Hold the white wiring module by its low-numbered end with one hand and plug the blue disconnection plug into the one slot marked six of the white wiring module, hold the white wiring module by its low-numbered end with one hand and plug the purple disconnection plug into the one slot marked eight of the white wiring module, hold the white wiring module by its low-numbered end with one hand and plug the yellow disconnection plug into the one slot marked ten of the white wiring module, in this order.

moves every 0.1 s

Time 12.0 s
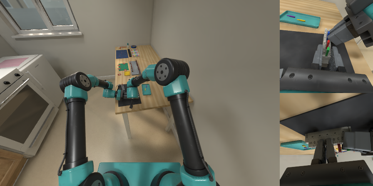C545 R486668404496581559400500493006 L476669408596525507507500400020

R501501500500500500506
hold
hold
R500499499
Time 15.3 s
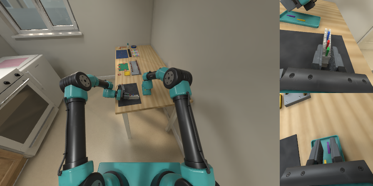C545 R520668454500558581600500500017 L476669408596526507507500400020

R500516500
R499517500
R500512500
R500508500
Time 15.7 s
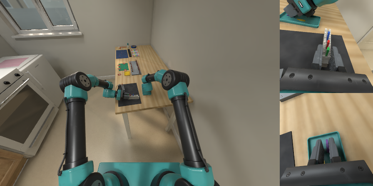C545 R520674454500558581600500500016 L476669408596526507507500400020

R500504500
hold
hold
R500502500499500500484
hold
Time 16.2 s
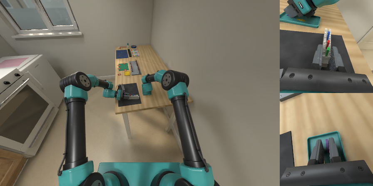C545 R520674454500558581600500500014 L476669408596526507507500400020

hold
hold
hold
hold
R500497499
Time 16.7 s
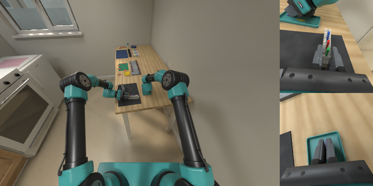C545 R520674454500559581600500500006 L476669408596526507507500400020

R500490499500499498500
R500477500501492488500
R499469499501484477500
R497465495500478469500
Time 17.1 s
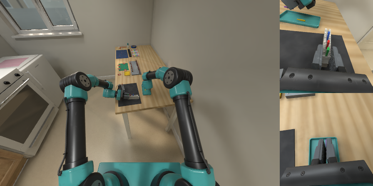C545 R520664453501558582596477516006 L476669408596526507507500400020

R494469489499475465500
R489479480497473464500
R486487474496471463500
R484494471494470464500
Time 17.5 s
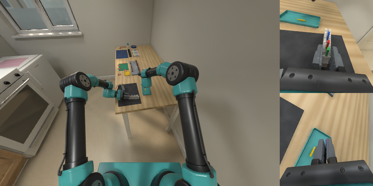C545 R515655444499561579557435550006 L476669408596526507507500400020

R483498468494469463500
R483499467494467463500
R483500467494466463500
R483499468494466465500
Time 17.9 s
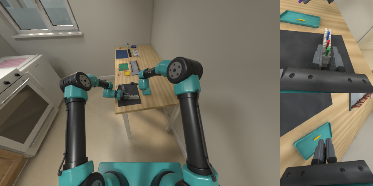C545 R507655429497568573487427567006 L476669408596526507507500400020

R483500468494466466500
R483499468495464466500
R482500468495463467500
R482503468495462467500
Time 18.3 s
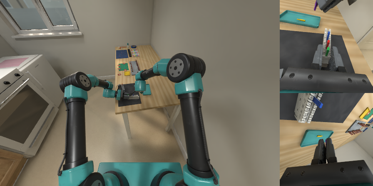C545 R500654415496575566423455546006 L476669408596526507507500400020

R480506470495462468500
R481511476495465472500
R483513483496469477500
R487512489497477483500
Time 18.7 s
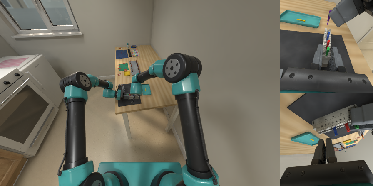C545 R492659406495580560400493502006 L476669408596526507507500400020

R492507493498485489500
R496504497499493495500
hold
R499500500500500500500
hold
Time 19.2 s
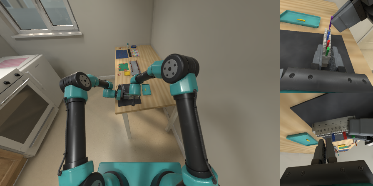C545 R491660404496581558400499493006 L476669408596526507507500400020

R500500500
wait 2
R500505500
R500509501
R500510501
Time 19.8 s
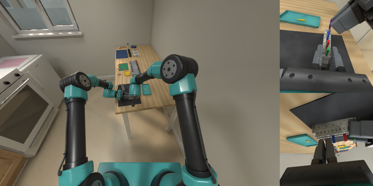C545 R491662405496581558400499493006 L476669408596526507507500400020

R500507500
R500504500
hold
hold
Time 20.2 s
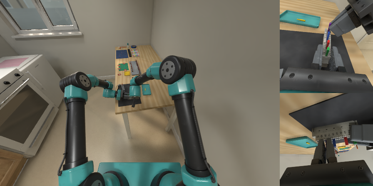C545 R491664405496581558400499493006 L476669408596526507507500400020

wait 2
R501501500
R501503500
R500505500
R500507500
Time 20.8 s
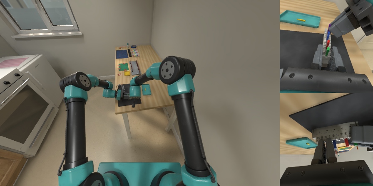C545 R491666405495581558400499493006 L476669408596526507507500400020

R500509500
R500510500
R500511500
hold
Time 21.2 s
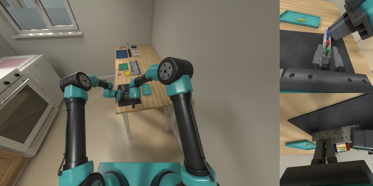C545 R491668405495580559400499493006 L476669408596526507507500400020

hold
R500502499
R500499499
R500498500
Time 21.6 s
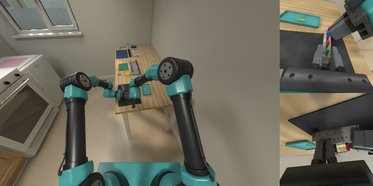C545 R491668405496581558400499493006 L476669408596526507507500400020

R500498500
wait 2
R501500500
R501501500500500500510
R501501500500500500506
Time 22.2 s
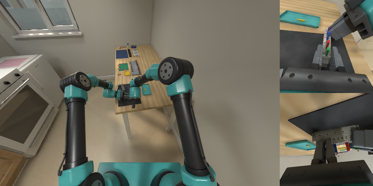C545 R491668405495581558400499493007 L476669408596526507507500400020

hold
hold
R500499500
R501496498
R501491496500501501500
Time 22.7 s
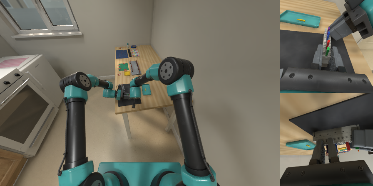C545 R491667404495581558400499493012 L476669408596526507507500400020

R501483494501506505500
R503476492502512510500
R506473496503522518500
R509476502503530525520
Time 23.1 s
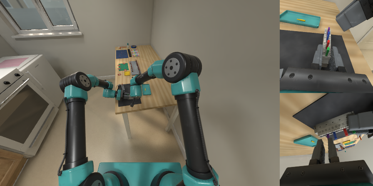C545 R493658402494579561402483512012 L476669408596526507507500400020

R511485511503534528500
R514494519503535529500
R515500524503536531500
R514502524503535531500
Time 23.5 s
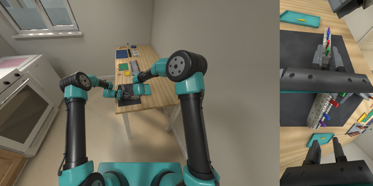C545 R498654409494573568436445554032 L476669408596526507507500400020

R513503525503535532500
R514503525503534532500
R514503525503534533500
R513504524503532533500
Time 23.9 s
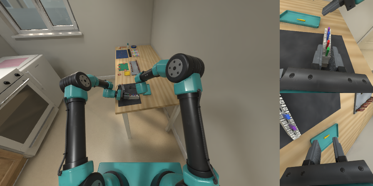C545 R504655420496568573501427569032 L476669408596526507507500400020

R514504525504532534500
R514504525504532535500
R514505524504531535500
R513508523504530535500
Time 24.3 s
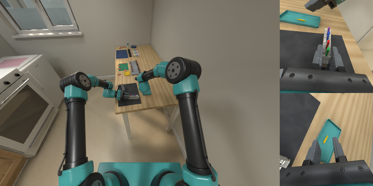C545 R510657431498563578566443549032 L476669408596526507507500400020

R512512521503529535500
R511514518503527534500
R510517515502525532500
R507514510501519524500
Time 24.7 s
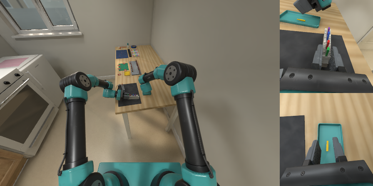C545 R515663439499559580598485513032 L476669408596526507507500400020

R505510506501512516500
R502505502501506509500
hold
R500500500500501500500
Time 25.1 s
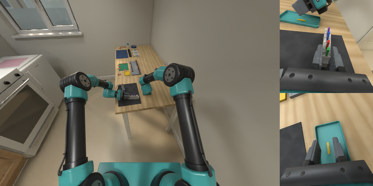C545 R516666440499559581600500501032 L476669408596526507507500400020

hold
hold
R499502500500500500484
R499506500
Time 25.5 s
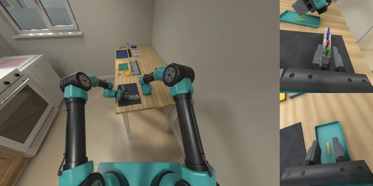C545 R516666440500559581600500500031 L476669408596526507507500400020

R500512500
R500516500
R500516499
R500512499
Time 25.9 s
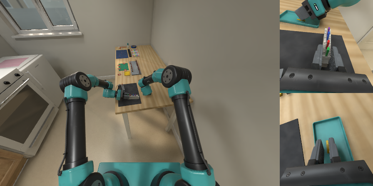C545 R516672440499559581600500500016 L476669408596526507507500400020

R500507500
R500503500
hold
hold
R500501500500500500484
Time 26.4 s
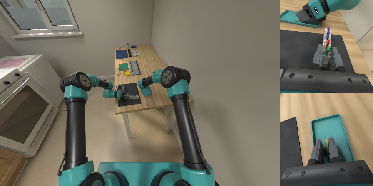C545 R516674440500558581600500500016 L476669408596526507507500400020

hold
hold
hold
hold
hold
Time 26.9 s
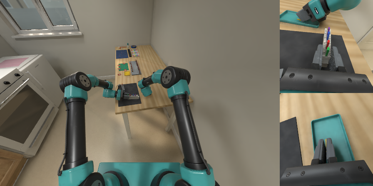C545 R516674440500558581600500500006 L476669408596526507507500400020

R499497500
R499492500500499498500
R500483501500492488500
R500476500500484477500
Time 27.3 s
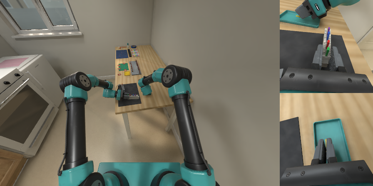C545 R516669440500558581599488509006 L476669408596526507507500400020

R500473499499479470500
R499474497499478467500
R497478493498476466500
R494481487497474466500
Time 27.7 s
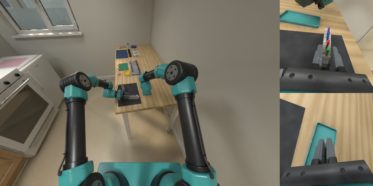C545 R515659438501559580573445540006 L476669408596526507507500400020

R492486483496473466500
R490491479495472465500
R489496478494471466500
R489498477493470466500
